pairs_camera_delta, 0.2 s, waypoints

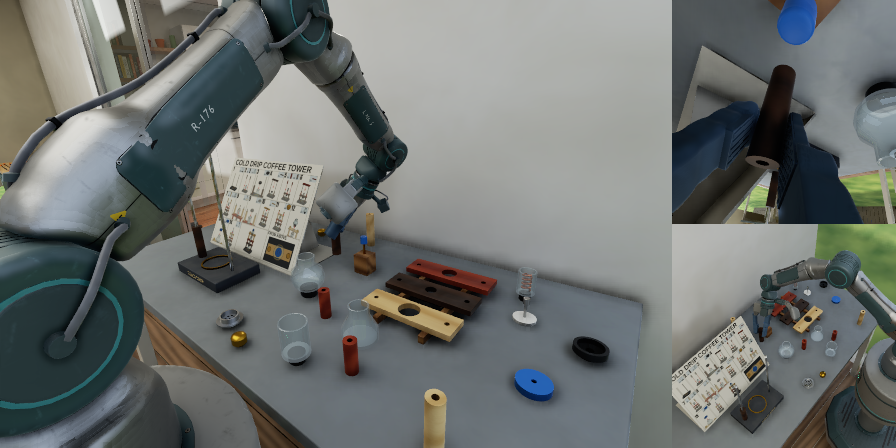R -8 20 868, -47 74 48, -36 34 -87, 22. Base. Camera 423, -7 -94 -34

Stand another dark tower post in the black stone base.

position x=-2 y=-14 z=-5 rotation rx=+0.1 ry=+0.0 rz=+0.2 grip=-10 | base forward=+0 left=+1 turn_left=+0.0
